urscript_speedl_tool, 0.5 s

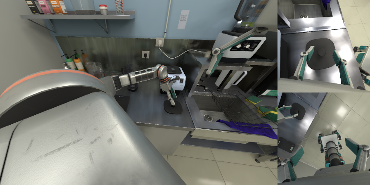R 262 138 189, 0 100 0, 62 0 -79, 144. L 284 529 531, 49 83 -25, -45 0 -89, 72. Camera 1420, 0 65 76, 100 0 0

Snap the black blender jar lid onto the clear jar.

speedl(in_tool([0.000, 0.000, 0.000, 0.00, 0.00, 0.00]), a=5) # right
rq_move(0) # right
speedl(in_tool([-0.034, -0.003, 0.071, 0.02, 0.00, -0.03]), a=5) # left
rq_move(128) # left
